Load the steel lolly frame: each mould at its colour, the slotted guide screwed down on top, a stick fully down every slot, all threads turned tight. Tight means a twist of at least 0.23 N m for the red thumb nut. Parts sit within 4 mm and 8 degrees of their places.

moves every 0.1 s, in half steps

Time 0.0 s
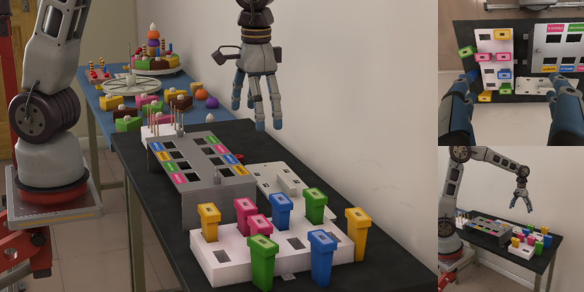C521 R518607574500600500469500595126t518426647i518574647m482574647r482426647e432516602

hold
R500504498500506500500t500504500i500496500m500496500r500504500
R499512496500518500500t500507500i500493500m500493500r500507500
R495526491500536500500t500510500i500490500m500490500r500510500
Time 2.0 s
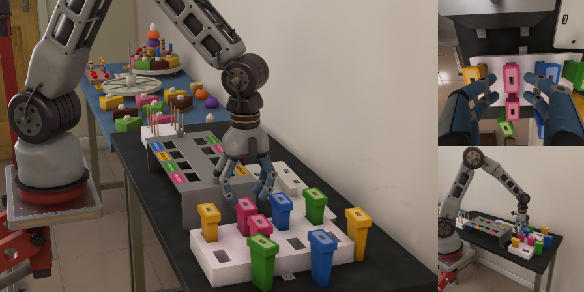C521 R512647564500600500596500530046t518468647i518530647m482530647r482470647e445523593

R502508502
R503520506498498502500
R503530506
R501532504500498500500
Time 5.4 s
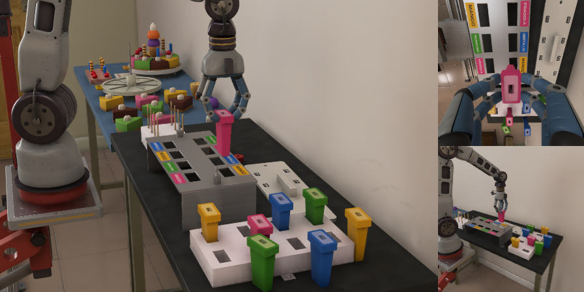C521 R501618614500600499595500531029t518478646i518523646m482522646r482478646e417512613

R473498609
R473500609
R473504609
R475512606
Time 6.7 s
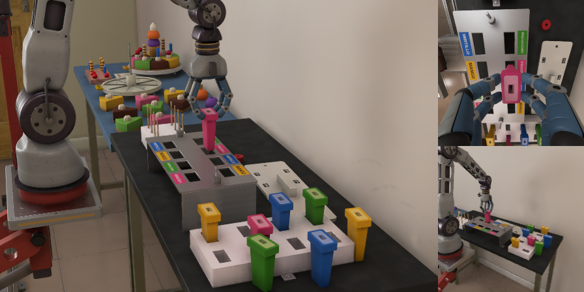C521 R492629649500600500595500531029t518478646i518523646m482522646r482478646e418512621

R494522501500498500500
R496542501
R498558500
R500568500
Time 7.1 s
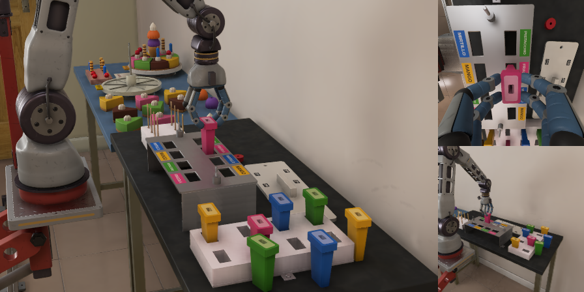C521 R491636649500600500595501532029t518478646i518523646m482522646r482478646e422513623

R500568500
R500558500
R500544500
R500530500
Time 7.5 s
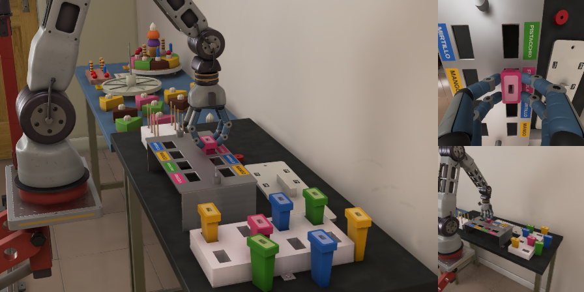C521 R491648649500600500595501532029t518478646i518523646m482522646r482478646e431516626

R500522500
hold
R500504500
hold
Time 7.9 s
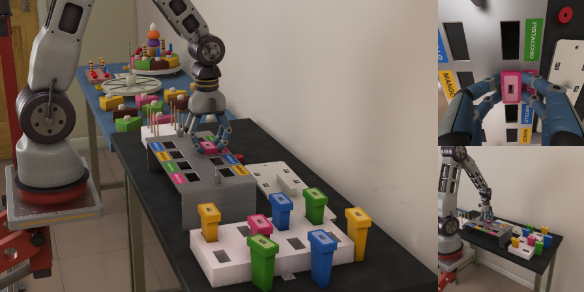C521 R491651649500600500595500532029t518478646i518523646m482522646r482478646e433517627

hold
R500498500t500506498i500490497m500491497r500509497
Rt500501500i500500501m500499500r500501500
R500496500t500499500i500501500m500501500r500499500
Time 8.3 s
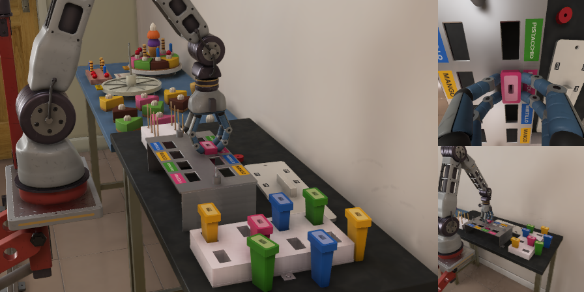C521 R491651649500600500595500532031t518477647i518524647m482523646r482477646e433517627

hold
Rt500499500i500500499m500501500r500499500
Rt500499500i500501500
Rt500495500i500505500m500505500r500495500
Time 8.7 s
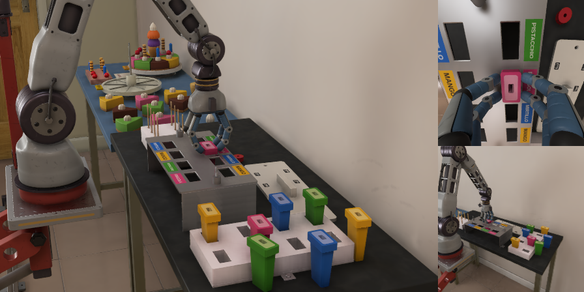C521 R491651649500600500595500532034t518476647i518525647m482525647r482475647e433517627

Rt500495500i500505500
hold
R500492500
R500480500
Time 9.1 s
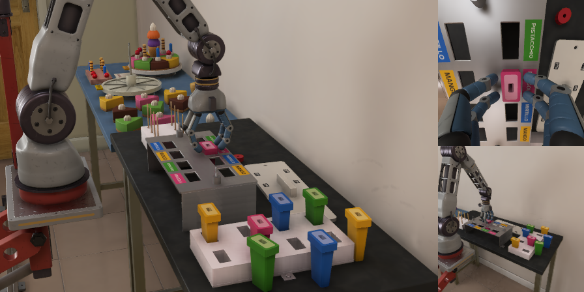C521 R491650649500600500595500532043t518471647i518530647m482529647r482471647e432517626

R501464494
R500450482
R501454460
R501470436
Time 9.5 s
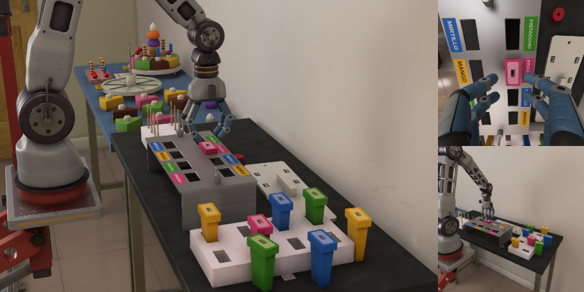C521 R491641643500600500595500532043t518471647i518530647m482529647r482471647e425514623

R502488413
R502496397
R503500391
R503500389498502500500
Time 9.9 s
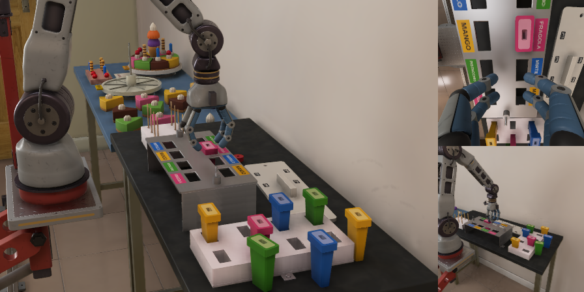C521 R492640625500600500595500532043t518471647i518530647m482529647r482471647e422513616

R503500389
R503500389
R503500389
R503500389
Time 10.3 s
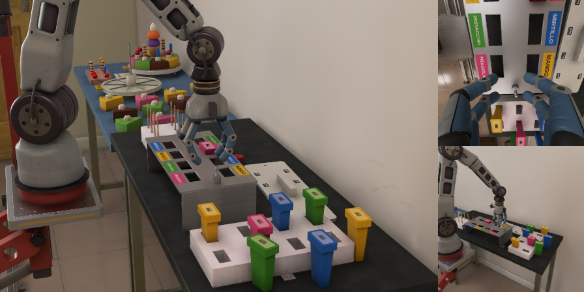C521 R492640603500600500595500531043t518471647i518530647m482529647r482471647e423513611

R503500389
R503502389
R505500390
R505502390
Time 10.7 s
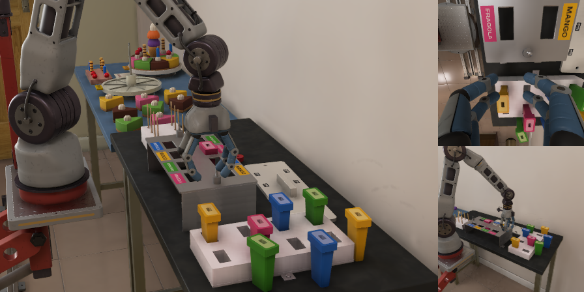C521 R493640577500600500595500531043t518471647i518530647m482529647r482471647e426514604

R504506396498502500500
R501514403
R502520426
R502526456
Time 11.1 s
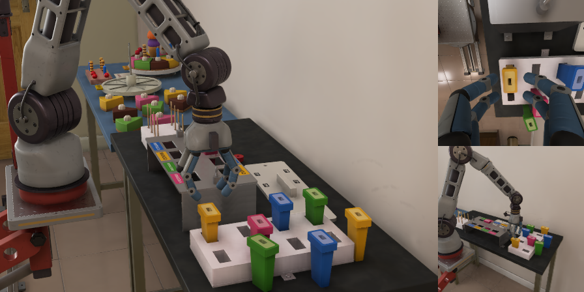C521 R494643559500600500595500530043t518471647i518530647m482529647r482471647e431517595

R500522482
R501512494500500500500
hold
R500500500
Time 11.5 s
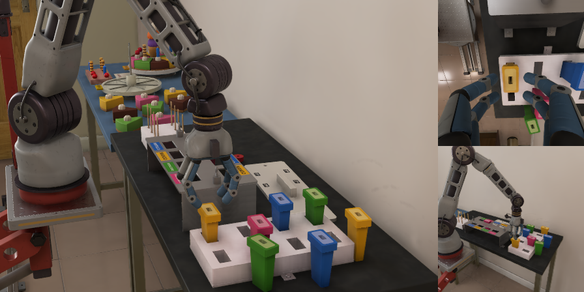C521 R494646558500600500595500530043t518471647i518530647m482529647r482471647e433518593

hold
hold
R502516502
R502532502
R502540502
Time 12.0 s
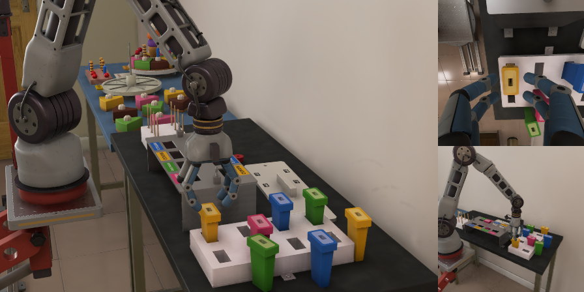C521 R494649558500600500595500530043t518471647i518530647m482529647r482471647e435519592

R500534502
R500522502
hold
hold
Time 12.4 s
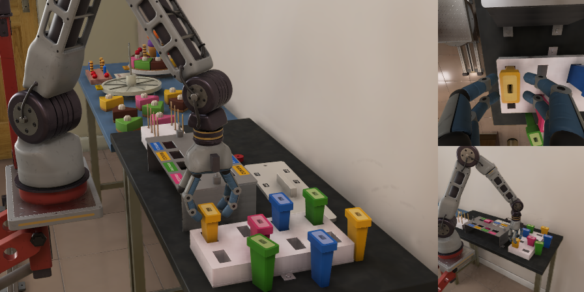C521 R494653559500600500595500530043t518471647i518530647m482529647r482471647e438521590

Rt500502500i500498500m500498500r500502500
Rt500505500i500494500m500495500r500505500
Ri500491500m500491500r500509500
Rt500505500i500495500m500495500r500505500
Rt500505500i500495500m500495500r500505500
Rt500501499i500498499m500498499r500502499
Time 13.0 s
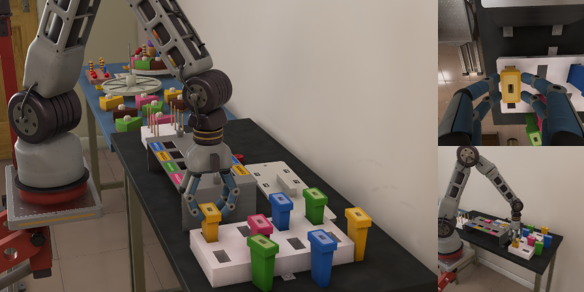C521 R494653559500600500595500530032t518476647i518524647m482524647r482476647e438521590

Rt500505498i500490497m500490497r500510497
Rt500510496i500483494m500483494r500516494
Rt500513496i500481493m500480493r500520493
hold
Rm500482494
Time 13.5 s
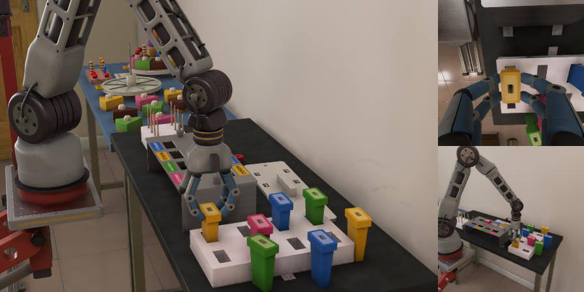C521 R494653559500600500595500530029t518477646i518522646m482522646r482478646e438521590

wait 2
R500486500
R500466500
R500438500
R500414500
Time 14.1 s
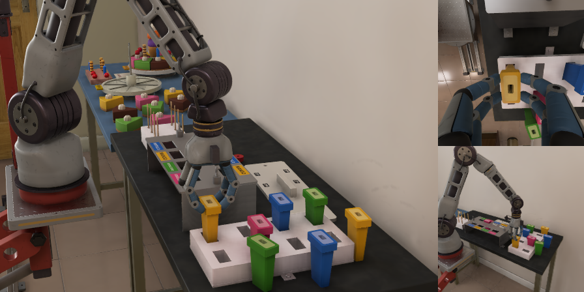C521 R494647559500600500595500530029t518477646i518522646m482522646r482478646e434519593

R497396508
R493392519
R488402543
R483416564
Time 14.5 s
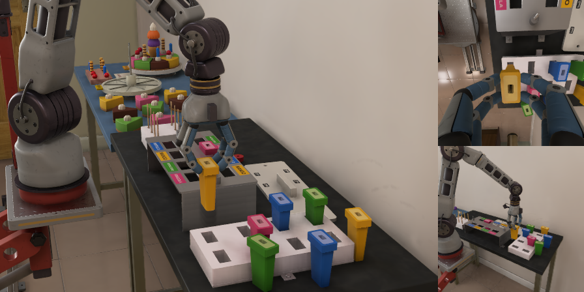C521 R493626563500600500595500530029t518477646i518522646m482522646r482478646e421513601

R478442588
R472466599
R471486607
R471494609
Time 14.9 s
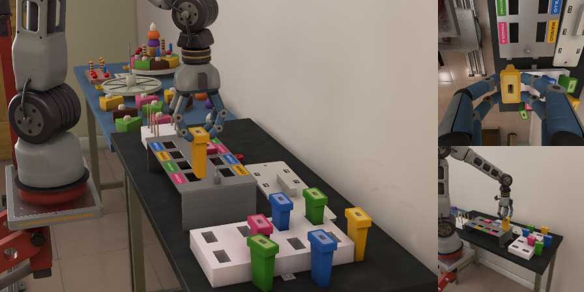C521 R487618582500600500595500530029t518477646i518522646m482522646r482478646e408511610

R471500611
R471500611
R471502611
R471502611
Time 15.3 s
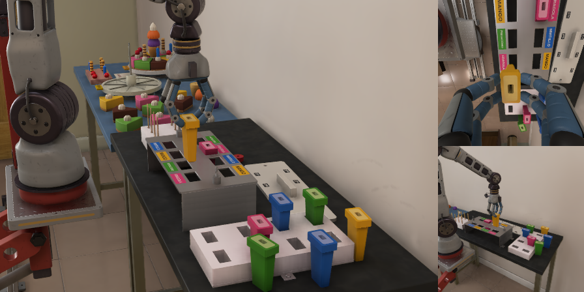C521 R482617602500600499595500530029t518477646i518522646m482522646r482478646e398510614

R471500609
R471500609
R473504611502498500500
R473512607
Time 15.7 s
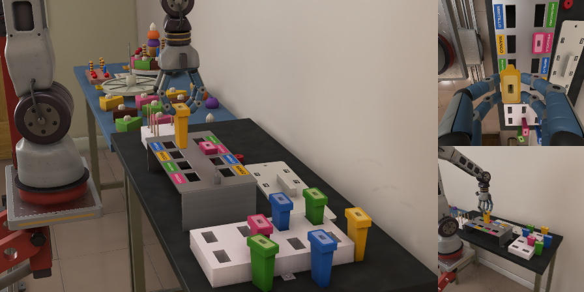C521 R476618624500600499595500530029t518477646i518522646m482522646r482478646e393510613

R478528590
R483544568
R492548541
R497538520
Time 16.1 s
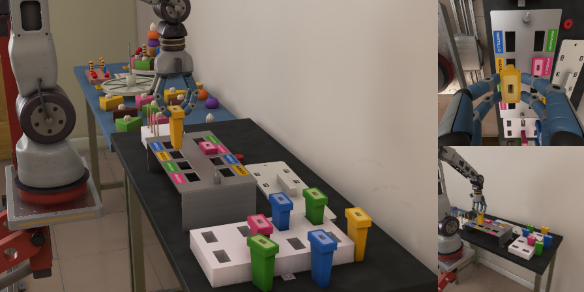C521 R471625642500600499595500531029t518477646i518522646m482522646r482478646e397510613

R499522504
hold
hold
hold
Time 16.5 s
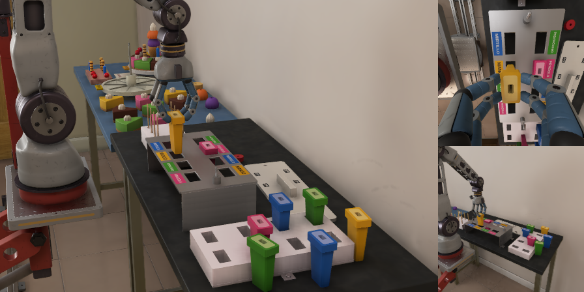C521 R471628642500600500595500531029t518477646i518522646m482522646r482478646e399510614

R500510500
R500524500500502500500
R500544500
R498556500
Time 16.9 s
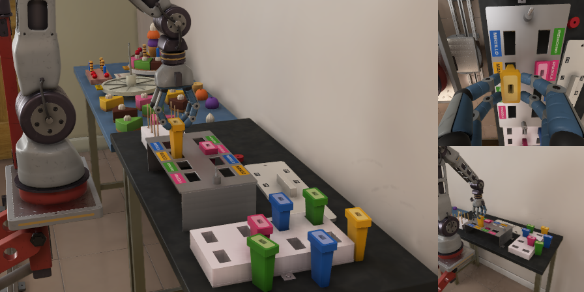C521 R471634642500600500595500530029t518477646i518522646m482522646r482478646e403510615

R500566500
R500568500
R500558500
R498544500
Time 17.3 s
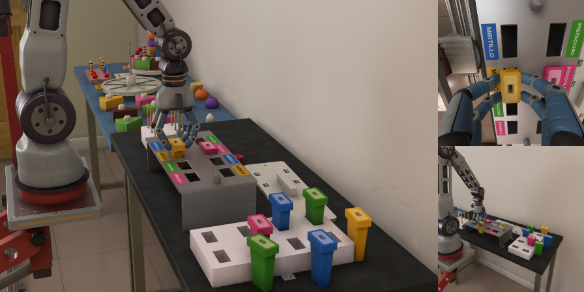C521 R471647642500600500595500530029t518477646i518522646m482522646r482478646e414511620

R500530500500500498500
R500524500
hold
hold
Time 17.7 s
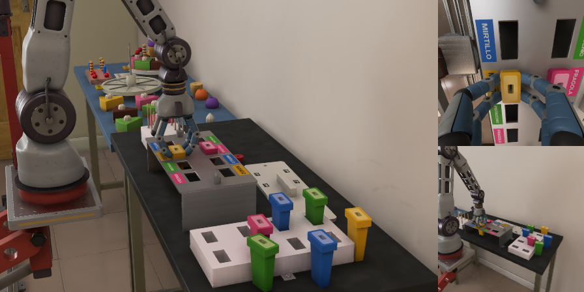C521 R471651642500600500595500530029t518477646i518522646m482522646r482478646e418512621

hold
Rt500506498i500491497m500491497r500510497
Rt500501500i500499500m500499500r500501500
R500498500t500499500i500501500m500501500r500499500
R500496500
Rt500499500i500501500m500501500r500499500
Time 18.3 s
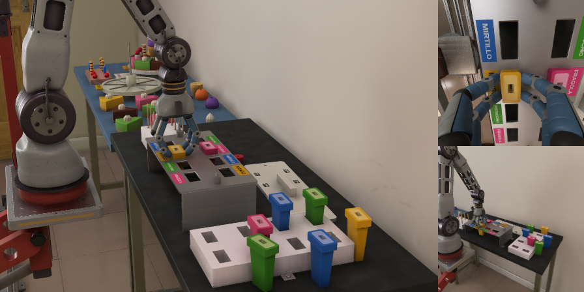C521 R471651642500600500595500530032t518475646i518524647m482524647r482476647e418512621

Rt500499500
Rt500495500i500505500m500505500r500495500
Ri500505500
hold
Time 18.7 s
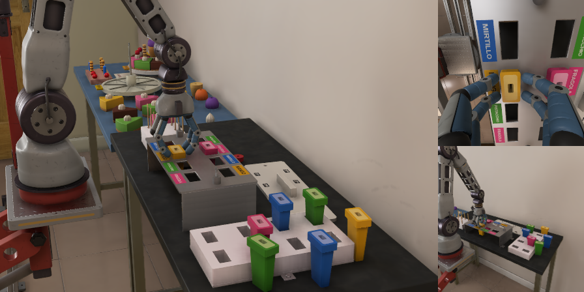C521 R471651642500600500595500530040t518472647i518527647m482527647r482472647e417512621

R500494500t500499500
R500480500i500501500
R505464497
R512452486
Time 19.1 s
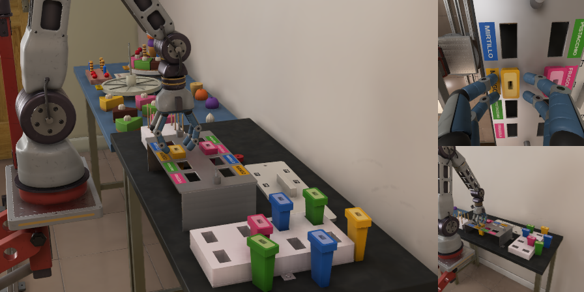C521 R471647642500600500595500530043t518470646i518529647m482529647r482471647e414511620

R526454469
R546470448
R560488429
R570498419
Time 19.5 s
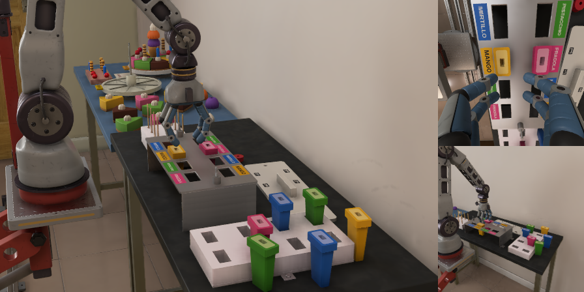C521 R480640632500600500595500530043t518470646i518529647m482529647r482471647e413511617

R572500415
R574500413
R574500413
R574500413
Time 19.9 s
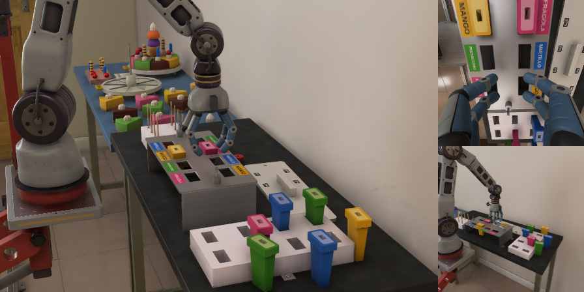C521 R495640615500600501595500530043t518470646i518529647m482529647r482471647e424513614

R574500413
R574500413
R574500415
R574500415498500500500
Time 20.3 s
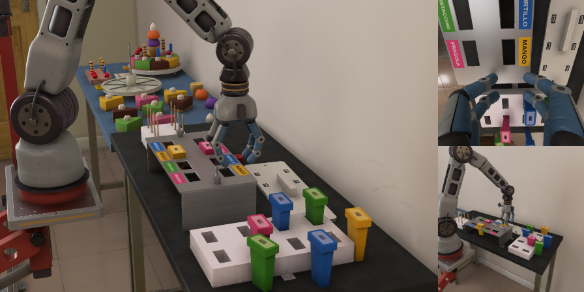C521 R510640597500600501595500530043t518470646i518529647m482529647r482471647e437518608

R574500413
R574502413
R570506417
R565518426
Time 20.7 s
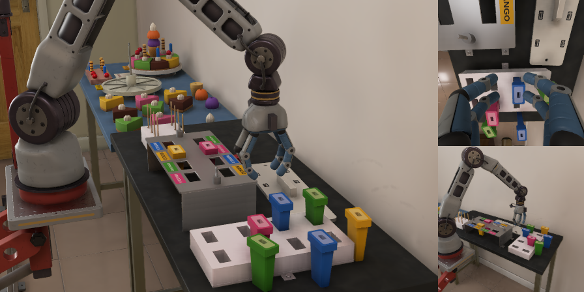C521 R525641580500600500595500530043t518470646i518529647m482529647r482471647e449524600

R550526442
R531532466
R512526486
R505516497
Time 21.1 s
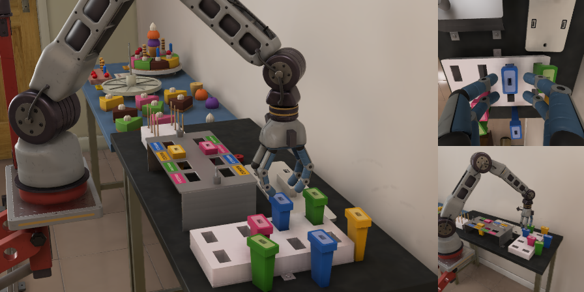C521 R532647571500600500595500530043t518470646i518529647m482529647r482471647e457530595

R500504500
hold
hold
R498512498
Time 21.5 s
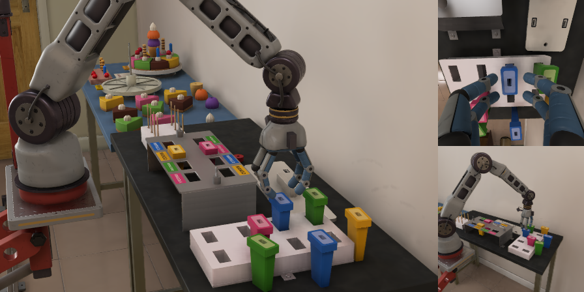C521 R532647571500600500595500530043t518470646i518529647m482529647r482471647e457530595

R498526498500498500500
R498534498
R498530500
R498520500
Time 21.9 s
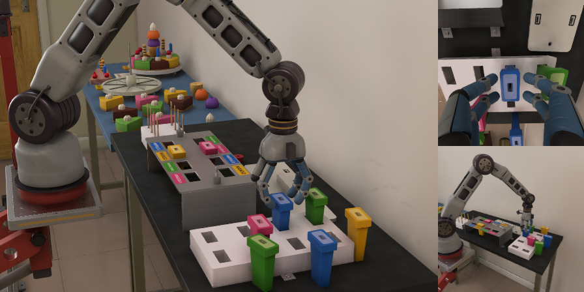C521 R532653571500600500595500531043t518470646i518529647m482529647r482471647e460532594

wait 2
Rt500502500i500498500m500498500r500502500
Rt500505500i500495500m500495500r500505500
Rt500508500r500509500
Rt500505500i500495500m500495500r500505500
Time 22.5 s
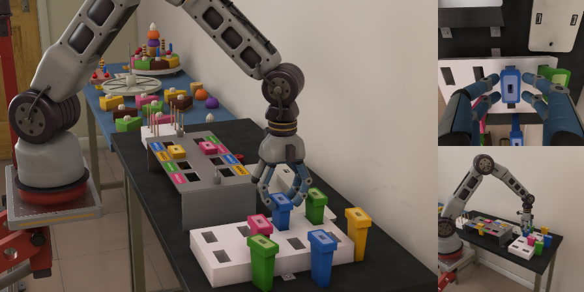C521 R532654571500600500595500531035t518475647i518526647m482526647r482475647e460532594

Rt500505500i500495500m500495500r500505500
Rt500501500i500499500m500499500r500502500
Rt500506499i500492498m500492498r500509498
Rt500510496i500486495m500486495r500516494
Rt500513495i500481493m500481493r500520492
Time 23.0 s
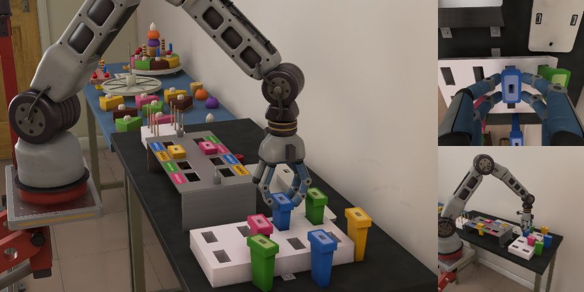C521 R532654571500600500595500531029t518478646i518524646m482523647r482478646e460532594

hold
Rr500518494
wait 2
R500484500
R500464500
R500436500
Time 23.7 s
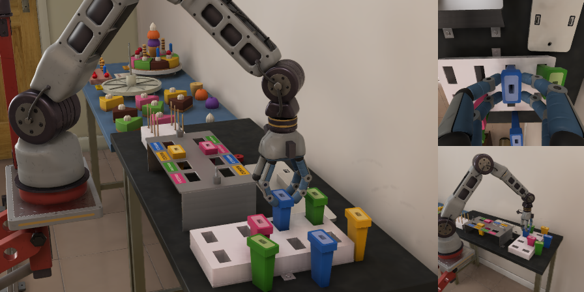C521 R532650571500600500595500531029t518479646i518523646m482523646r482479646e459531594

R500414502
R495396507
R488392516
R473400535
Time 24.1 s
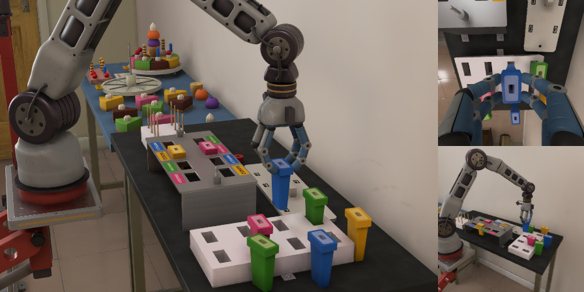C521 R531631572500600500595500531029t518479646i518523646m482523646r482479646e450525597

R460416553
R446442573
R438466584
R433484592
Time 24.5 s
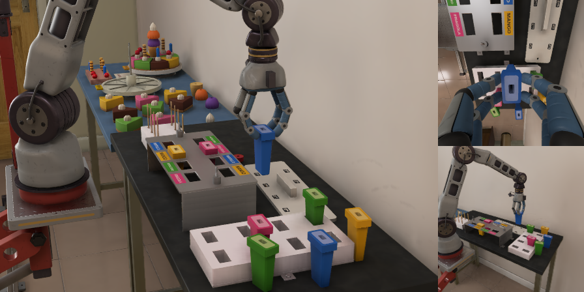C521 R521618586500600500595500531029t518479646i518523646m482523646r482479646e435517605

R433496592
R431500591
R431500591
R431500593
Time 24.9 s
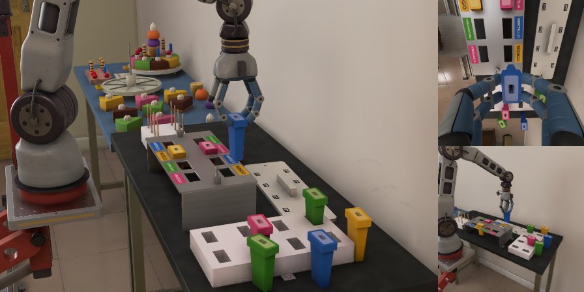C521 R507618605500600499595500531029t518479646i518523646m482523646r482479646e421513612

R431500593
R433500592
R433500592
R433500592
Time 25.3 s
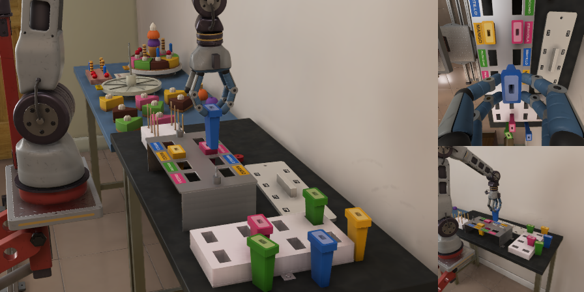C521 R493618624500600499595500531029t518479646i518523646m482523646r482479646e409511615

R431498591
R431498591
R433500594
R433504594
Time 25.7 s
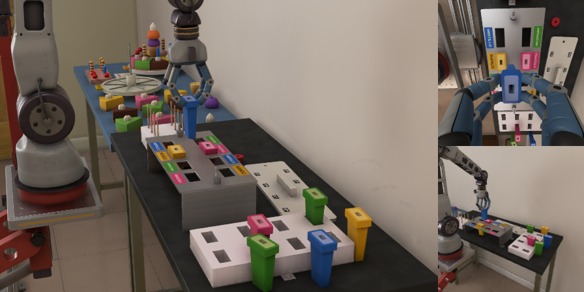C521 R478617643500600499595500531029t518479646i518523646m482523646r482479646e399510614

R435510590
R445526575
R460544557
R477548535
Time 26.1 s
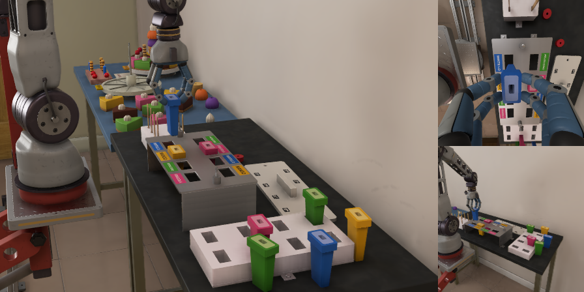C521 R467623658500600499595500531029t518479646i518523646m482523646r482479646e399510614

R490538517
R497522504
hold
R500500500502500500500
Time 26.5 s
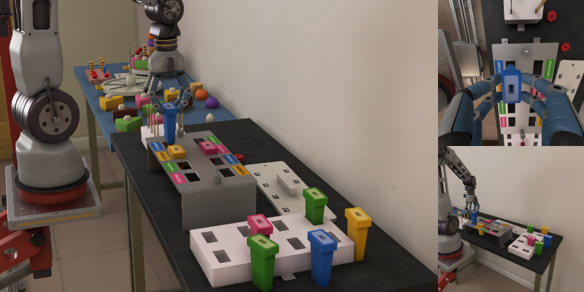C521 R465628660500600499595500531029t518479646i518523646m482523646r482479646e402510616

hold
hold
R498510500
R496524499
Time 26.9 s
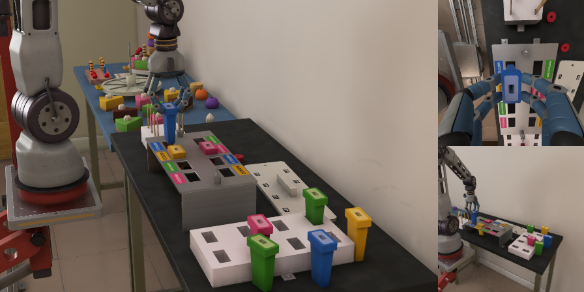C521 R465629660500600500595500531029t518479646i518523646m482523646r482479646e402510616

R498542500
R498556500
R500568500
R500570500
